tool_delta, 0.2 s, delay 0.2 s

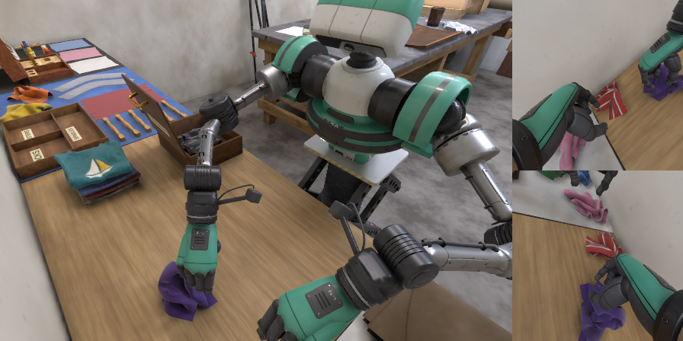R -95 563 328, -2 100 1, -3 1 -100, 13, tips 14 27 124, 15 67 125, 6 44 74, -10 40 66, -21 39 59. L 38 476 194, -29 96 2, 88 25 41, 21, tips 15 -23 124, 15 -73 126, 6 -44 74, -10 -40 66, -22 -39 60. Base. Camera 641, 0 63 78, 100 0 0

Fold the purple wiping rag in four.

R499503504496492470502t501498500i500502500m500500500r500500500l500500500 L500500500500500500501t500500500i500500500m500500499r500500500l500500499 B500500500
